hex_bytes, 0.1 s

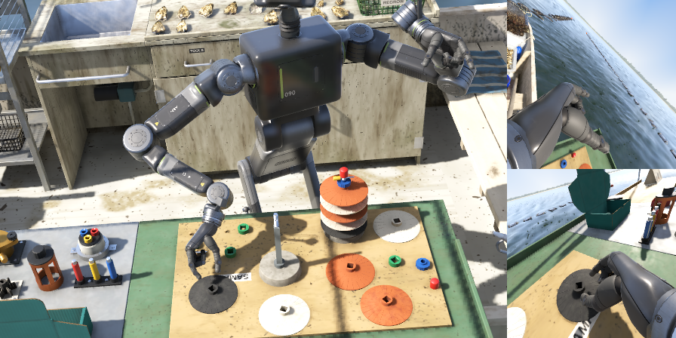R -246 1473 1344, 27 67 -69, -93 0 -36, 25, tips 15 19 124, 15 75 126, 6 44 74, -10 40 66, -21 39 60. L 429 994 1582, -16 23 -96, -99 -5 16, 72, tips 15 12 123, 15 -105 124, 6 -44 74, -10 -40 66, -21 -39 60. Base. Camera 1538, -5 64 77, 100 8 0

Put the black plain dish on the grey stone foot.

806807837800800800BE1800800800800800800800800800800800800800800800800800800800800800404800800800800800800800800800800800800800800800800800800
